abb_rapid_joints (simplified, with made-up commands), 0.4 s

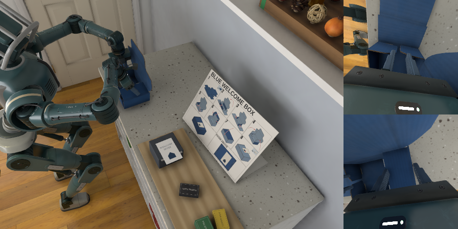R joints 103 33 -101 110 72 -76 79, 502 -94 103, 46 2 -89, 3 -100 0, 66. L joints 88 27 -84 90 -93 94 -27, 494 97 77, 3 0 -100, 100 1 3, 30. Torso joints 250. Base. Camera 267 -1087 1093, 26 59 -77, 91 -41 0
T_ROB_R: MoveAbsJ [103.2,32.8,-101.2,109.9,72.4,-75.8,78.6], v10, fine, tool0;
T_ROB_R: g_MoveTo 65.7;
T_ROB_L: MoveAbsJ [88.3,27.2,-84.3,89.9,-92.8,94.4,-26.9], v10, fine, tool0;
T_ROB_L: g_MoveTo 29.5;
Set_torso [249.7];
Set_base [0.0,0.0,0.0];

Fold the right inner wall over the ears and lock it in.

T_ROB_R: MoveAbsJ [100.1,33.0,-106.0,111.0,62.1,-70.7,83.3], v80, fine, tool0;
T_ROB_L: MoveAbsJ [87.0,26.7,-85.0,88.3,-92.5,94.1,-28.2], v30, fine, tool0;
T_ROB_L: g_MoveTo 29.8;
Set_torso [247.8];
